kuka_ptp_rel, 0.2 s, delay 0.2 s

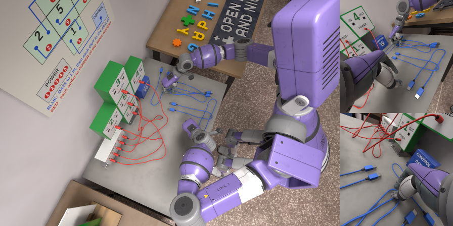R joints 70 33 -60 75 71 -48 -14, 558 -95 15, -10 10 -99, 72 70 0, 4, tips 15 33 124, 15 61 125, 7 44 74, -10 40 66. L joints 111 56 -127 139 17 -47 88, 346 88 99, -8 -16 -98, -88 47 0, 13, tips 15 -27 125, 15 -66 125, 6 -43 75, -10 -40 66. Torso joints 441. Base. Camera 326 401 1094, 15 -32 -93, -91 -41 -1

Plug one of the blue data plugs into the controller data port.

R: GRIP(0.0)
R: SET_middle({middle_x 0.0, middle_y 0.1, middle_z -2.4})
R: SET_ring({ring_x 0.0, ring_y 0.1, ring_z -2.4})
L: GRIP(12.8)
